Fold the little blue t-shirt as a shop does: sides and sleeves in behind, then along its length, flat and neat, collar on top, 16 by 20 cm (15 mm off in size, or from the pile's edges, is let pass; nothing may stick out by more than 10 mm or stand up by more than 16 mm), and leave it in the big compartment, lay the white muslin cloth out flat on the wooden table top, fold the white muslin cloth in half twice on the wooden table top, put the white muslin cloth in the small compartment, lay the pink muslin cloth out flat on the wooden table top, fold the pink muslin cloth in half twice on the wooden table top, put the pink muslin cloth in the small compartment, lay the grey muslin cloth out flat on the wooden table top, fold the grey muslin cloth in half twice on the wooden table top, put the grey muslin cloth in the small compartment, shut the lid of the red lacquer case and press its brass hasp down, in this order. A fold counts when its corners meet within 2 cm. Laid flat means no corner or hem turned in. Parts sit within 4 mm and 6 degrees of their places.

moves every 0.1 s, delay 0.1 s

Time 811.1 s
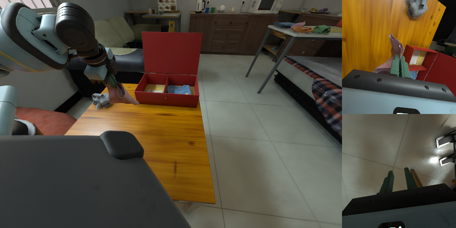C545 R585638213498600505409500458030e594571134 L443564354494592538508462592003e375533313 E550545

L511495520501499502500
L513494523501499503500
L513495524500498503500
L513496524500498503500
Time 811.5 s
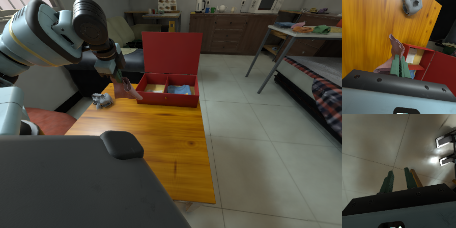C545 R585638213498600505409500459030e594571134 L448562363490592538508462592003e384534323 E550545

L513496525501499503500
L513497525501499503500
L512497524501499503500
L512497525501499503500
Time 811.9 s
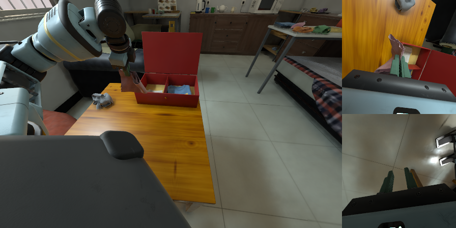C545 R585638213498600505409500458030e594571134 L454560374485591538507463593003e394537332 E550545

L511498525501498503500
L511499525501498503500
L510499525501499503500e521501513
L510500526501499503500e518499510
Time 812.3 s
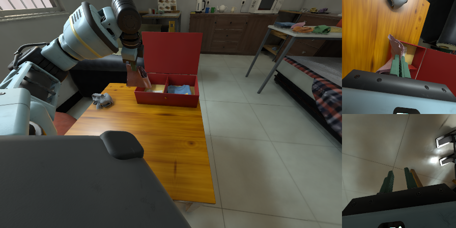C545 R585638213498600505409500459030e594570134 L459559385480590538507463593003e404540338 E550545

L510500526
L511502526501500502500
L510502527
L510503528502499502500
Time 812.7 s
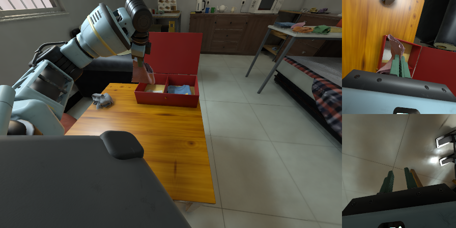C545 R585638213498600505409500458030e594571134 L463560396477589539508462592003e414541343 E550545

L509504527
L509505527501500501500
L509505527501500502500
L509506527502499502500
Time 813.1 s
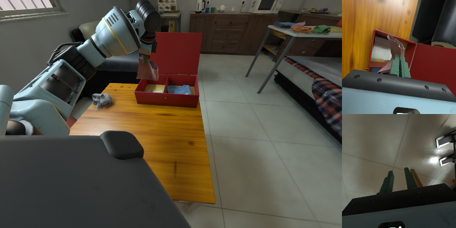C545 R585638213498600505409500458030e594571134 L467562408475588539507461592003e424541346 E550545

L508506526
L506506525502499501500
L506506525502500502500
L506508524
